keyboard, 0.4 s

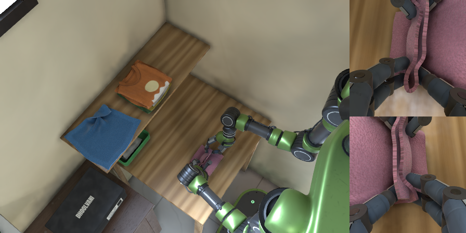R 103 1654 622, -63 75 -20, -72 -47 51, 0, tips 0 -10 146, 12 6 147, -12 6 147. L 46 1655 549, -2 75 66, 72 47 -51, 1, tips 0 12 147, 12 -6 147, -12 -6 148. Base. Camera 2493, -4 90 44, 100 4 0

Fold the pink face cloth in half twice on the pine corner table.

L> d1 r1 s1 x1
